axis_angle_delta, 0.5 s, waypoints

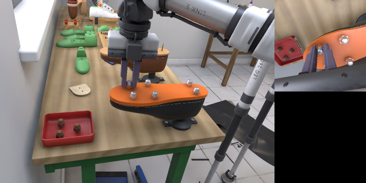R 729 -196 131, 0 0 -100, -89 46 0, 15. Camera 998 188 395, -52 -67 -53, -82 56 10

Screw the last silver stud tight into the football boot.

position: 0.0 0.0 -0.1; rotation: 0.00 0.00 -1.00 66.2; gripper: 0.7
